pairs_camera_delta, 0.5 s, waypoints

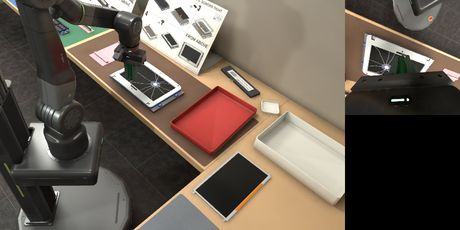R -163 -155 1252, -6 70 71, -94 -27 19, 17. Base. Camera 900, 5 -69 -72

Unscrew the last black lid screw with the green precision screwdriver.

position x=+0 y=+4 z=+4 rotation rx=-0.1 ry=+0.3 rz=+0.4 grip=-9 | base forward=+0 left=+0 turn_left=+0.0
